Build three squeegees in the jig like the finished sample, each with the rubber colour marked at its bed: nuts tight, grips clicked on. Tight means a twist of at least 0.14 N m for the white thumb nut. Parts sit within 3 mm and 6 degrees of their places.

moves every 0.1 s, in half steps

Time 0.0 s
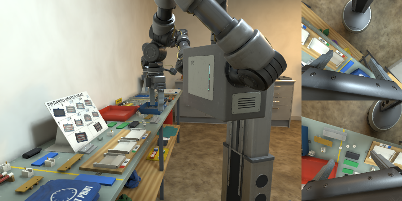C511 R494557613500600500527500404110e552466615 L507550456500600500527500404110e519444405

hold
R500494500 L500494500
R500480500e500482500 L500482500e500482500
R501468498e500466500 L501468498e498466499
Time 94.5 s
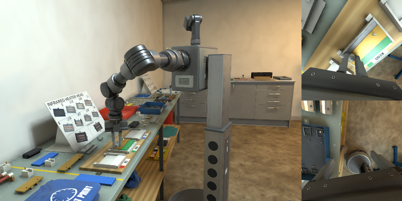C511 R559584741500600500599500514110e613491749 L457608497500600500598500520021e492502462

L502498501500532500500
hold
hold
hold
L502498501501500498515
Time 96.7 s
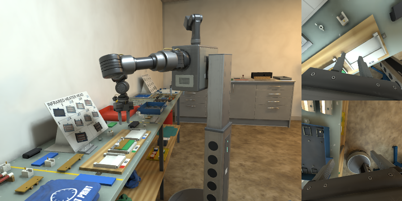C511 R559584740500600500599500514110e613491749 L460594552500600500584500555038e454508496

Re500502500 L525498634500468500500e420462661
Re500498500 L541498630501468498500e437462671
L556500621501468498500e456474672
L566498617502470501500e474486678
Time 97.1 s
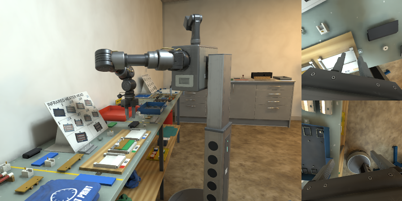C511 R559584741500600500599500514110e613490749 L467594579500600500569500572038e440500531

L572498614502472501500e490500670
L575500613500472500500e505502668
L569514603501472498500e518514650
L555538581501470498500
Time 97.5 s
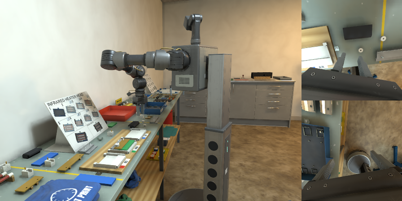C511 R559584741500600500599500514110e613490749 L482595602500600500554500584038e441501566

L535552552502474501500
L516548523502482501500
L503534504502490501500
L499516497
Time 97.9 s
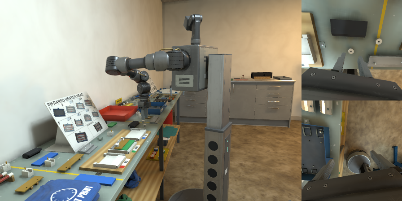C511 R559584741500600500599500514110e613490749 L487604608500600500541500591038e443510575

hold
hold
hold
hold
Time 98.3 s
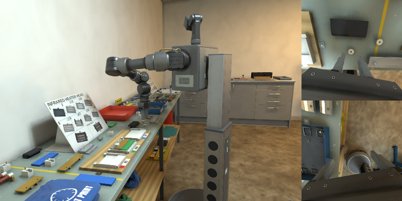C511 R559585741500600500599500514110e613490749 L487605608500600501541500591038e443510575

L499528497499500497500
L497556496
L497562496
L498546499
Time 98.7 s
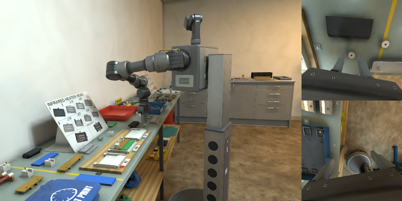C511 R559584741500600500599500514110e613491749 L486614608501600500541500591038e444518574

L500526500
hold
hold
L501500498500500500474
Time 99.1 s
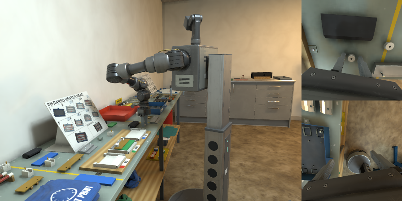C511 R559584741500600500599500514110e613490749 L486617608501600500541500591038e444521573

hold
hold
L500500500
hold
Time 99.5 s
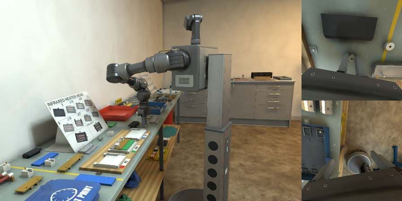C511 R559584741500600500599500514110e613490749 L486617608501600500541500591020e444521573

hold
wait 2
L500464500500498500500
L499424497500494500500e490434502
L492394489500484500500e490406493
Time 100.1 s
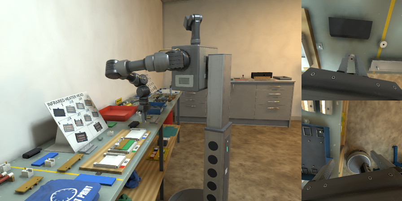C511 R559584741500600500599500514110e613490749 L486607608501600501538499592020e443515573

L483392474498470499500
L467426447498450499500
L452470424498432499500
L443496411500422500500
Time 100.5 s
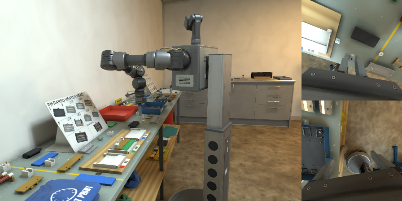C511 R559585741500600500599500514110e613490749 L479594596501600500500500600020e440501560

L440500407500422500500
L443500411500422500500e504492369
L444500412497422501500
L448498409497422501500
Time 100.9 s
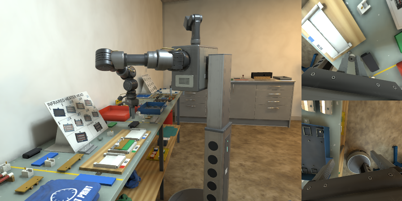C511 R559584741500600500599500514110e613491749 L467594578500600500447500585020e440500532

L453498407500424500500
L466500404500422500500
L479502399499422502500
L491500396497422501500
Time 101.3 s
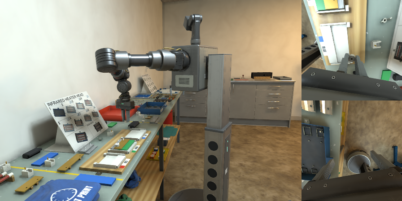C511 R559584740500600500599500514110e613491749 L460595557500600500410500543020e448501506

L499498394498422499500e570504385
L504498393500422500500e581506385
L507500392500424500500
L506502390498424499500
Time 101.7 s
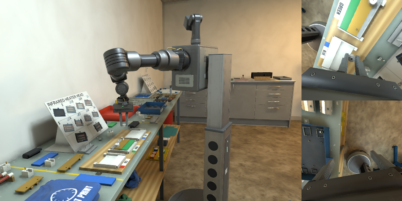C511 R559584741500600500599500514110e613490749 L461594535500600501401500489020e464503482

L503504395498424499500
L503518415497432501500
L503532437499444502500
L501540465499464502500
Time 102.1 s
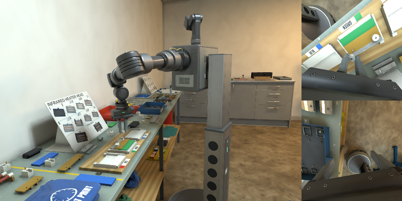C511 R559584741500600500599500514110e613490749 L461599519500600500416500446020e481507468

L498538486500480500500
L499524497
L500508500500498500500
hold
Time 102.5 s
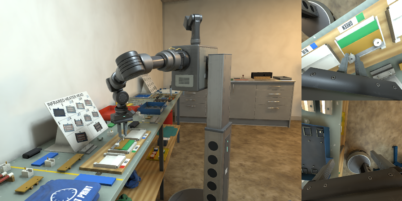C511 R559584741500600500599500514110e613490749 L461603518500600500419500441020e481507468

hold
hold
hold
L500502500
L502504501
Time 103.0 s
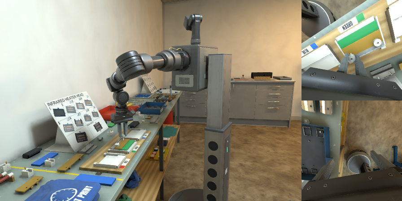C511 R559584741500600500599500514110e613490749 L461603518500600500419500442020e481507468

L504506502
hold
hold
L500504500
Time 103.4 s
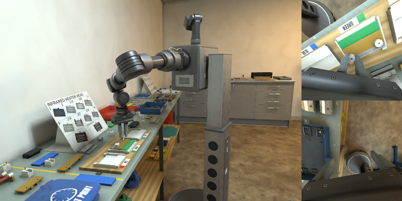C511 R559584741500600500599500514110e613490749 L462604519500600500419500442020e481507468

L500508500
L500510500
L500510500
L500510500
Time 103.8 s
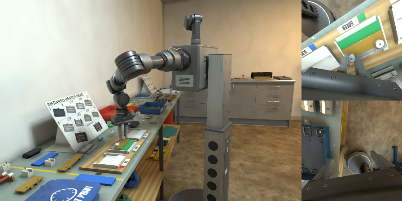C511 R559584741500600500599500514110e613490749 L462606519500600500419500442020e480507469

L500508500
L500506500
L500500500
hold
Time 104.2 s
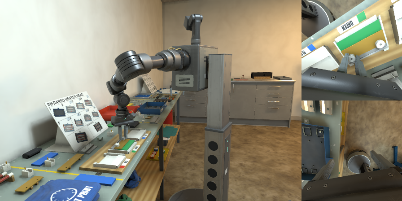C511 R559584741500600500599500514110e613490749 L462607518500600500419500442020e480507469

hold
hold
hold
hold
L499500502500522500504
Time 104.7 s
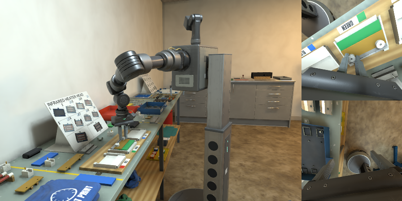C511 R559584741500600500599500514110e613490749 L462607518500600500418500443020e480507469

L499500502500550500500
L500500500500582500500
L500500500500604500500
L500500500500612500500
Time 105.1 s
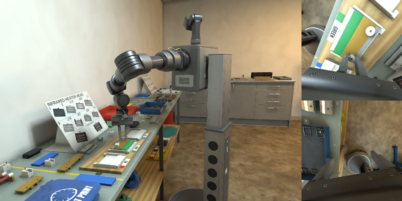C511 R559584741500600500599500514110e613490749 L462607518500600500400500500020e480507469

L500500500498616499500
L500500500498616499500
L500500500500618500500
L502500501500616500500
